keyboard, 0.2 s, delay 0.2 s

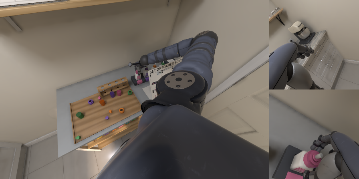R 30 577 599, 1 100 -1, -28 1 96, 50, tips 15 14 124, 24 79 126, 7 79 125, -10 40 66, -21 39 60. L -553 316 -188, -33 94 10, 90 34 -26, 96, tips 15 12 123, 21 -106 124, 4 -106 125, -13 -107 122, -28 -104 102. Base. Head -54 55. Camera 702, 0 82 57, 100 0 0

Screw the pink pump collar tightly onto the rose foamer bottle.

-
